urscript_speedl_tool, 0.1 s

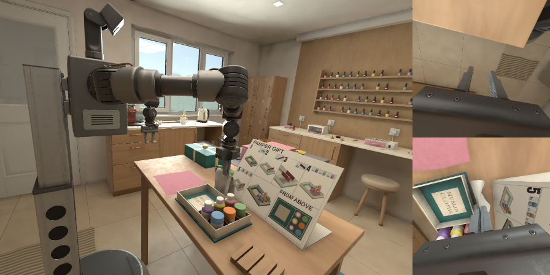R 118 340 799, 0 100 0, 81 0 58, 3. L -383 359 1289, 0 100 0, -82 0 -57, 36. Base. Camera 466, 2 22 97, 100 -8 0

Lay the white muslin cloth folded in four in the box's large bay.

speedl(in_tool([-0.007, -0.111, 0.021, -0.15, 0.00, 0.00]), a=5) # right
rq_move(255) # right
speedl(in_tool([0.000, 0.000, 0.000, 0.00, 0.00, 0.00]), a=5) # left
rq_move(172) # left
set_base([0.000, 0.000, 0.00])
